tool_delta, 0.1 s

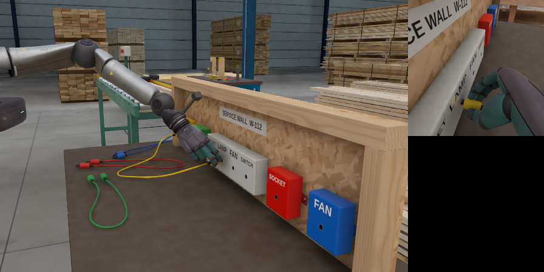R 31 330 1078, 54 82 20, 34 0 -94, 12, tips 13 33 124, 24 59 125, 5 61 126, -10 43 56, -22 42 51. Base. Camera 412, 0 23 97, 100 0 0

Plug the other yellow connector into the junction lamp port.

R510495505498500502488t505531486i498486494m500482491r500500500l500500500 B500500500
